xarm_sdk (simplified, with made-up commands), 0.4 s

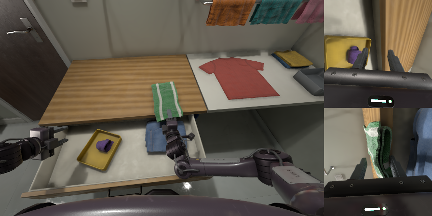R 532 -34 798, 97 10 -22, -22 -2 -98, 52. L 391 428 858, 70 -8 -71, 70 -8 71, 45. Base. Head 0 52. Camera 128 2 1384, 61 0 -79, 0 -100 0
right.set_servo_cartesian([532.1, -34.5, 797.5, -102.7, 0.0, -84.2])
right.set_gripper_position(402)
left.set_servo_cartesian([391.0, 428.4, 858.1, 135.0, 0.1, 83.6])
left.set_gripper_position(351)
base.move(0.0, 0.0, 0.0)
head.move(0.1, 52.0)

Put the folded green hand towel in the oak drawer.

right.set_servo_cartesian([533.6, -34.7, 798.0, -101.9, -0.3, -84.2])
right.set_gripper_position(310)
left.set_servo_cartesian([391.1, 428.4, 858.0, 135.0, 0.1, 83.5])
base.move(-0.1, 0.0, 0.0)
head.move(0.1, 51.9)
